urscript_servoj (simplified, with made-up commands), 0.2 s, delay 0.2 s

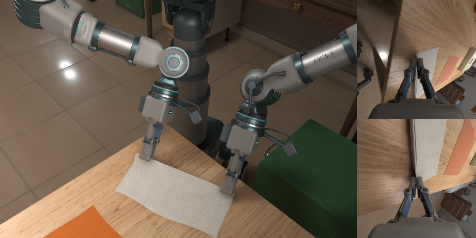R joints 88 -4 -111 103 -137 86 26, 433 114 785, 60 1 -80, 80 2 60, 2. L joints -59 117 23 134 18 -51 15, 429 315 783, 59 1 -80, 80 1 59, 2. Torso joints 293. Base. Camera 848 418 1364, -65 -35 -68, -48 88 0
right: servoj([1.5354, -0.0654, -1.9401, 1.7998, -2.3851, 1.5027, 0.4490])
right: rq_move(249)
left: servoj([-1.0228, 2.0499, 0.3939, 2.3469, 0.3097, -0.8930, 0.2597])
left: rq_move(249)
set_torso([0.293])
set_base([0.000, 0.000, 0.0000])

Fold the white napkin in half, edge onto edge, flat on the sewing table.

right: servoj([1.5484, -0.0616, -1.9297, 1.8100, -2.3786, 1.5100, 0.4472])
right: rq_move(187)
left: servoj([-0.9701, 2.0682, 0.3556, 2.3578, 0.3185, -0.8875, 0.2754])
left: rq_move(183)
set_base([0.000, 0.000, 0.0001])
